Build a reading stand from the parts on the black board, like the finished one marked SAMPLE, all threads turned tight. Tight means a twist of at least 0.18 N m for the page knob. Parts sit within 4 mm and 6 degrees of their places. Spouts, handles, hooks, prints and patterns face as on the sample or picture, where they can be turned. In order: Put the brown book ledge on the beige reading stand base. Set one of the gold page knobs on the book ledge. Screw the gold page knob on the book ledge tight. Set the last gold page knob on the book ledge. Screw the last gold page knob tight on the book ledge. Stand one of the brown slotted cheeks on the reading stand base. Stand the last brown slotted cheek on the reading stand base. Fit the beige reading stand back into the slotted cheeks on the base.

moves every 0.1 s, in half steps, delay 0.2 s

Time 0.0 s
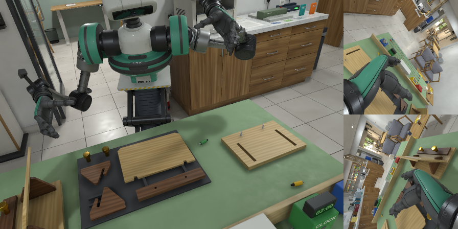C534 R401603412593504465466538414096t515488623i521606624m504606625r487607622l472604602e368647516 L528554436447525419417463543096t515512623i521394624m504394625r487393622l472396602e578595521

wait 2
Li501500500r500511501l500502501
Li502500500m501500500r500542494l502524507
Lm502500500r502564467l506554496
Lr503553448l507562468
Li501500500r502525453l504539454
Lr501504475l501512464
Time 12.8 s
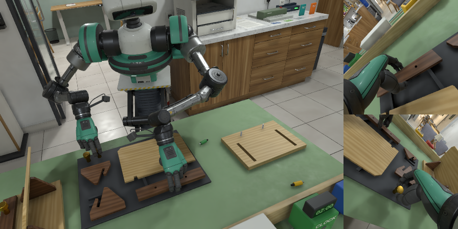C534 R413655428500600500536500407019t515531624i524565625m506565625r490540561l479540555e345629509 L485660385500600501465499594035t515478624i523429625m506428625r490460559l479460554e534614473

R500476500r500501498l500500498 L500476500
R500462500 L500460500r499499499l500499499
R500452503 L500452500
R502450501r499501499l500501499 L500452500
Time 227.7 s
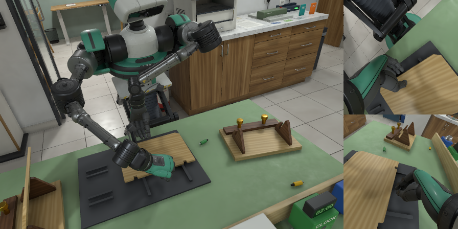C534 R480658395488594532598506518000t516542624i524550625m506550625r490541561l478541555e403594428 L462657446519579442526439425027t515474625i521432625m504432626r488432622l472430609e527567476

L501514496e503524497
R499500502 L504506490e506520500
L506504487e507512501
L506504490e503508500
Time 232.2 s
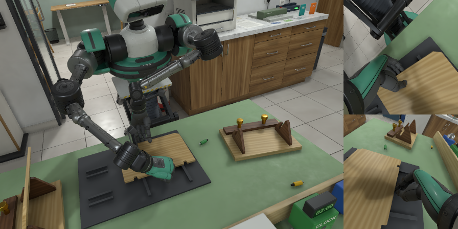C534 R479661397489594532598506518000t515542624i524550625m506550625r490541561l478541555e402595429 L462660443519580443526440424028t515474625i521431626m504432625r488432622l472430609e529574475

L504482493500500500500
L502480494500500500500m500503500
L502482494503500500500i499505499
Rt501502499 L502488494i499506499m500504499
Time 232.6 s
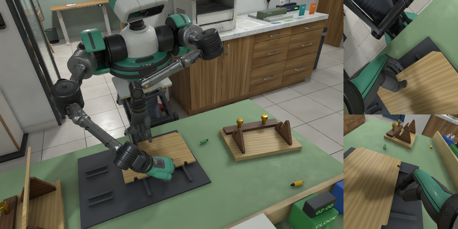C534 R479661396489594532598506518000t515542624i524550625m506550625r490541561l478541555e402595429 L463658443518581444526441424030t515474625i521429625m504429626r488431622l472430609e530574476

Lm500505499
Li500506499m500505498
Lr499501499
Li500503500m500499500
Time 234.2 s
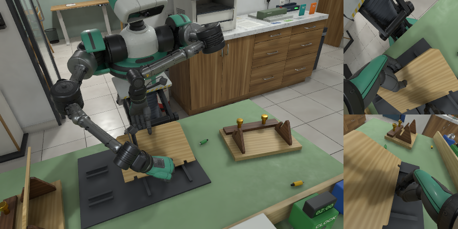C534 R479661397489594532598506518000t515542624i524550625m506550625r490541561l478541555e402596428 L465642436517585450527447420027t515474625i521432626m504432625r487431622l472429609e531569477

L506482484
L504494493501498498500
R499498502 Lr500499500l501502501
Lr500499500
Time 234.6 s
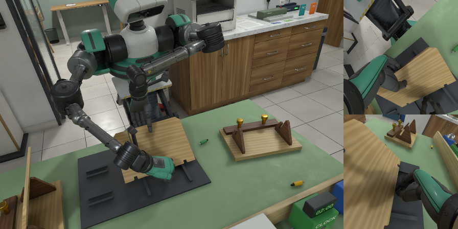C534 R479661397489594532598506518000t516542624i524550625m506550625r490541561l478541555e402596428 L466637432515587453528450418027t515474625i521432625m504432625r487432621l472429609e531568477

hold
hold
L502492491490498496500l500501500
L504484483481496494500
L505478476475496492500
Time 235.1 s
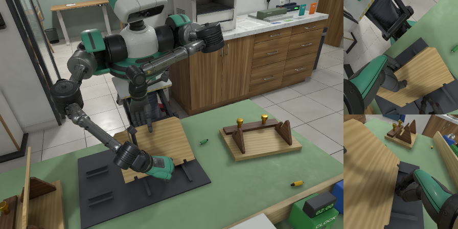C534 R479661397489594532598506518000t516542624i524550625m506550625r490541561l478541555e402596428 L467637432516587453528450418027t515474625i521432625m504432625r487432621l473429610e531568477

L506480471477496490500l500501499e495472506
L509486468488496495500l500500499e493486502
L512494465502498501500e493504496
L513502466509500505500i499501500e491514492
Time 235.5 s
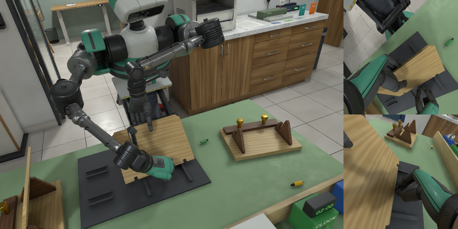C534 R479661397489594532598506518000t516542624i524550625m506550625r490541561l478541555e402596428 L468633427522577440527436428028t515474625i521432626m504432626r487431621l473430610e530564478

L514506472512500505500
L507508482510500504500
L502512494
hold
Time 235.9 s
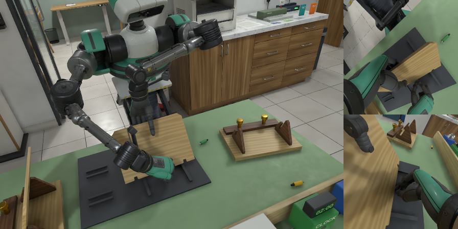C534 R479661397489594532598506518000t516542624i524550625m506550625r490541561l478541555e402596428 L470633420521580444529440425028t515474625i521432626m504432626r487431621l472430609e529565477

Li500501499m500501499
hold
L500500500t500494500m500501500r500505500l500505500
Li501499500m500500501
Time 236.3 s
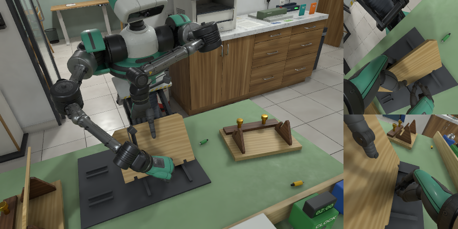C534 R479661397489594532598506518000t516542624i524550625m506550625r490541561l478541555e402596428 L471635419520582446529442424027t515474625i520432625m504432625r487431621l472430609e528567476

Lr500505500l500505500
Lt500495500m500499500r500499500l500505500
Lt500495500l500505500
Lt500495500l500503500
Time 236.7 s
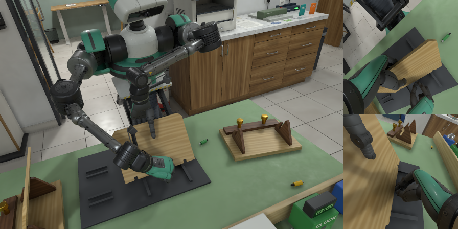C534 R479661397489594532598506518000t516542624i524550625m506550625r490541561l478541555e402596428 L471635419520581446529442424022t515469625i521431625m504432626r487435622l472435609e528567476

Lt500495500l501499500
Lt500495500i500499501
Lt500495500
Lt500495500i500499500
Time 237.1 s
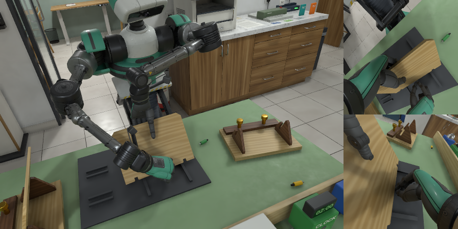C534 R479661397489594532598506518000t516542624i524550625m506550625r490541561l478541555e402596428 L471635419520581446529442424017t515463625i521431625m504431625r487433622l472436609e528567476

Lt500496498i499504499m500503499r500501500
Lt501490496i499508498m500505499r500502499
Lt502483492i499512497m500507498r500503499
Lt502482492i500512497m500506498r500503499l500501500
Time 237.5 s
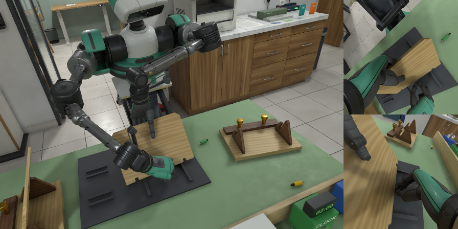C534 R479661397489594532598506518000t516542624i524550625m506550625r490541561l478541555e402596428 L471635419521581446529442424012t515458625i521431625m504432625r487433622l473435609e528567476

hold
Li500511497m500506498l500501500
hold
Ll500501500
hold
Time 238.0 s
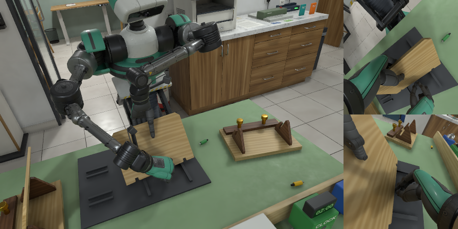C534 R479661397489594532598506518000t516542624i524550625m506550625r490541561l478541555e402596428 L471635419520582446529442424003t516452622i521434625m504435625r487435621l473436609e528567476

hold
R504490490 L500486500
R509480481 L500472500502500501500
R512472474 L500460500509500505500
R514468472 L500450500518500507500
R513466469 L500440497526500509500
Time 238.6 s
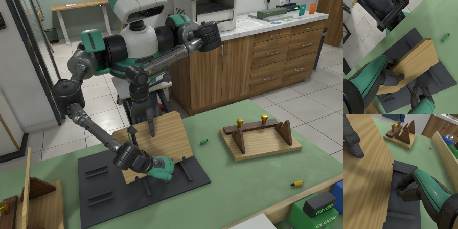C534 R480659395489594532598506518000t516542624i524550625m506550625r490541561l478541555e404595428 L471633419521582446529442424003t516453622i521434625m504435625r487436621l473437609e528566476

R512468468 L501436496532500512500
R511474472 L501446496529500512500
R509480481 L501460498522500508500
R505488491 L500476500512500505500
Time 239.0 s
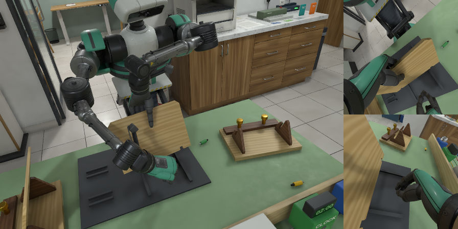C534 R483652388489594532598506518000t516542624i524550625m506550625r490541561l478541555e413593428 L471621419514591462533459415003t516453622i521434625m504435625r487436621l473437609e524566475

hold
R500498500
hold
hold
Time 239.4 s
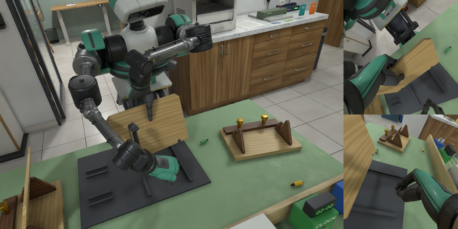C534 R484650385489594532598506518000t516542624i524550625m506550625r490541561l478541555e418592429 L471616419510596472534470411003t516453622i521434625m504435625r487436621l473437609e520567474

R493492496494508495500i499498500 L516492503498488499500
R485482495491518489500t500492501i501508502m501509502r500500501l500499501e413484488 L530486505498476499500
R478474494486524485500t500474502i502526503m501527503r500500502l500500502 L540482506500466500500
R477472496485526484500t500464501i501538500m501538501r499501503l500500503 L543480505500464500500
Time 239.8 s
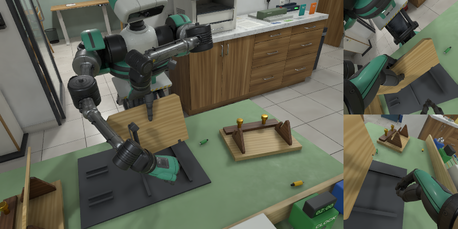C534 R484649385489594532598505517000t516542624i524550625m506550625r490541561l478541555e415592428 L471616419510595472535470411003t516453622i521434625m504435625r487436621l473437609e521567475

R477472496484528481500t500468499m500528499r499500503 L547482507500462500500
R478472494484528481500t499481499i498520497m499519498r500500502 L549482505500462500500
R478472494483528483500i499509497l500500501 L547484507500462500500e544486522
R480470496483528483500r500499501 L547482507498462499500t500485493i499511497l500501500e541484523
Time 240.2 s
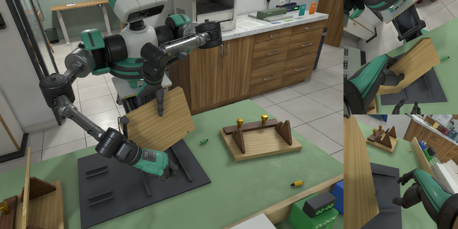C534 R480644383506598521600494497058t516510625i525583628m507584627r490542563l478540557e393588428 L481612420519595476558469424003t516453622i521434625m504435625r487436621l473437609e531565478

R480472496483528483500t500499500 L547484507500462497500e539490523
R479474497483528483500r500499501l501499501 L547486507500462500500e539492523
R478474494483528483500 L549486505500462500500e537492524
R478474494483528483500r500500501 L549486505500462500500e536492526
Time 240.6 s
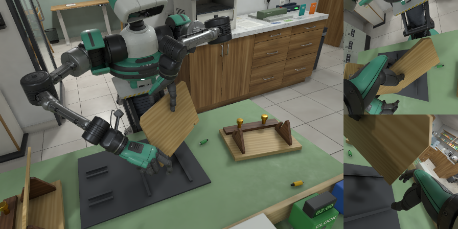C534 R476638381521598506596480478075t515502625i524592625m506592626r490541565l478540558e377586433 L492609421526595482576468444003t516453622i521434625m504435625r487436621l473437609e540563482

R480472493483528483500 L547486504498462499500e533490526
R480476496483526483500 L546490505498462499500e533490529
R481478497485526484500 L546490505500464500500
R484478497486524485500 L541488504500466500500
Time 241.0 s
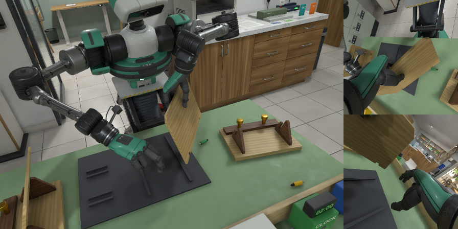C534 R472632379533594488586465462075t515502625i524592625m506592626r490540566l479539559e365583439 L502607422530595490589468467003t516453622i520434625m503435625r487436621l473438609e548561488

R486478498486522485500 L541492504501466498500
R484478497485524484500 L543492505500466497500
R481476494483528483500 L546492505498464499500
R480474493483530483500 L549490505498462499500
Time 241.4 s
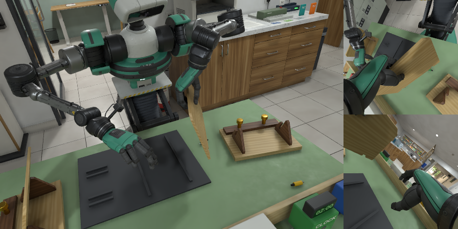C534 R469628378539588473575453453075t515502625i524592625m506592626r490540566l479539559e359583444 L510605423532595497594468488003t516453622i520434625m503435625r487436621l473438609e554560493

R481474494483530483500 L549490505500462500500e522488530
R482474493482528481500 L549490505500464500500
R482474493482528481500 L549492505498462499500
R484476494483528483500 L549494505498462499500
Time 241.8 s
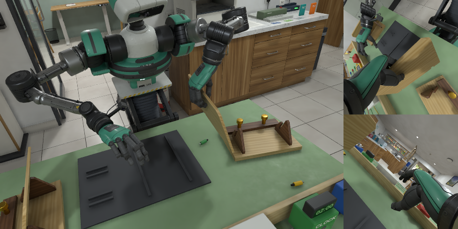C534 R465623376542579455558439446075t515502625i524592625m506592626r490540566l479539559e354591449 L521604424533594506593467514003t516453622i520434625m503435625r487436621l473438609e559559499

R485476495483526486500 L550492503498462499500
R487478497485522487500 L550494503500462497500
R491486498489514491500 L549494505501462498500
R496494499495506496500 L549494505500462500500e512492523
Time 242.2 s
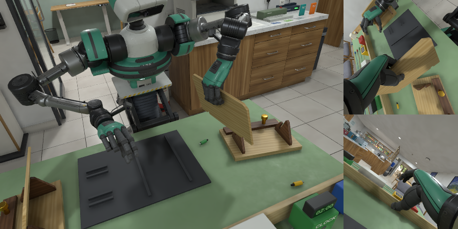C534 R461616374540566436536425445075t515502625i524592625m506592626r490540566l479539559e354596450 L532603425530594515584467543003t516453622i520434625m503435625r487436621l473438609e563559505

L549494505498462499500
L549494505498462499500
L550496506498462499500
L550498506500462497500
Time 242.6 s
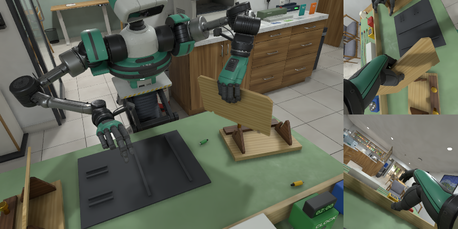C534 R460614373538561431529421446075t515502625i524592625m506592626r490540566l479539559e354597450 L543602426525594523568466565003t516453622i520434625m503435625r487436621l473438609e566558510

L550498506500462497500
L549498505500462500500
L550498506500462500500e506494518
L550500506498462499500
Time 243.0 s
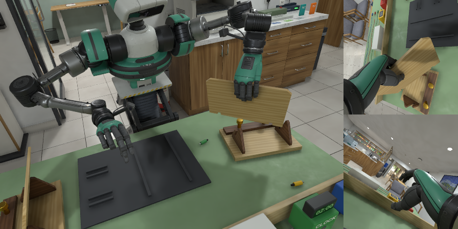C534 R460614373538561431529421446075t515502625i524592625m506592626r490540566l479539559e354597450 L553602427518594529547465581003t516453622i520434625m503435625r487436621l473438609e569558514

L550500506498462499500
L550502506500462497500
L550504506500464497500
L549510508498464499500
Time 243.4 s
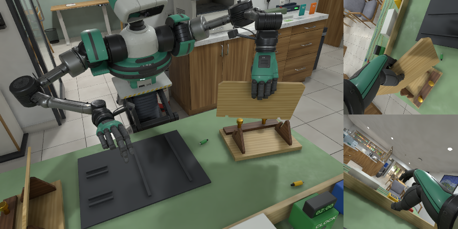C534 R460614373538561431529421446075t515502625i524592625m506592626r490540566l479539559e354597450 L564603429509594533522466591003t516453622i520434625m503435625r487436621l473438609e570558518

L537522509500470500500
L523536510500480500500e506506511
L509542511501490498500
L502538510
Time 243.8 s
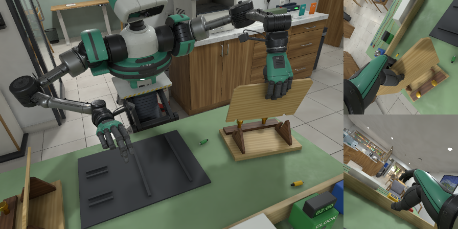C534 R460614373538561431529421446075t515502625i524592625m506592626r490540566l479539559e354597450 L573606430501594534498466594003t516453622i520434625m503435625r487436621l473438609e572559520

L499526507
hold
L499500502
hold
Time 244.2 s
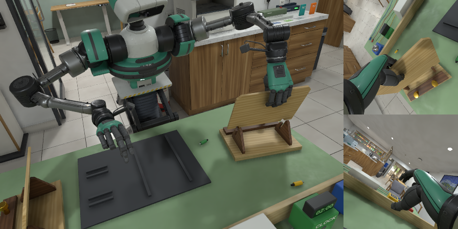C534 R460614373538561431529421446075t515502625i524592625m506592626r490540566l479539559e354597450 L575613432500594535493465594003t516453622i520434625m503435625r487436621l473438609e573561522

hold
hold
hold
L497498500t500486494i500512497m501505499r500502500
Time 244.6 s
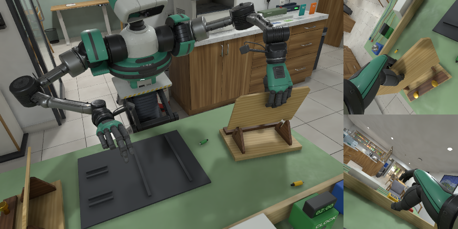C534 R460614373538561431529421446075t515502625i524592625m506592626r490540566l479539559e354597450 L575614432500594535493465594003t516453622i520434625m503435625r487436621l473438609e573561522

hold
hold
Lt500484492l500501500
hold
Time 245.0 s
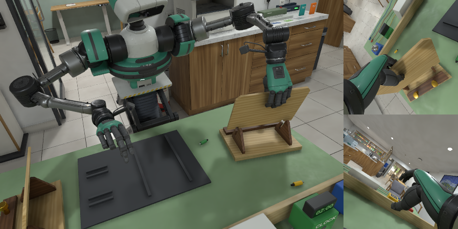C534 R460614373538561431529421446075t515502625i524592625m506592626r490540566l479539559e354597450 L574614432500594535494465594003t515454623i521435625m504436625r487436621l473438609e573561522

hold
L498504496500500497500
L498510490501500496500
L499516489502498494500
